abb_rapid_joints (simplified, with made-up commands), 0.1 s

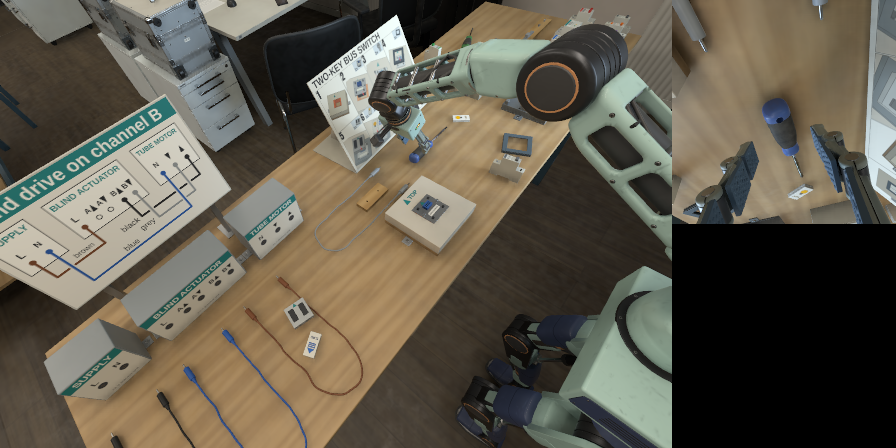R joints 8 58 3 65 -38 60 -77, 660 -215 80, 0 -49 -87, 100 1 -1, 60. Torso joints 406. Base. Camera 284 413 743, 45 -34 -83, -72 -68 -12
MoveAbsJ [8.5,57.9,2.9,64.9,-37.5,59.7,-77.3], v10, fine, tool0;
g_MoveTo 60.0;
Set_torso [406.4];
Set_base [0.0,0.0,0.0];

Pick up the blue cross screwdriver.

MoveAbsJ [8.4,57.7,2.7,65.4,-37.7,59.1,-76.9], v20, fine, tool0;
Set_base [0.2,0.2,0.0];
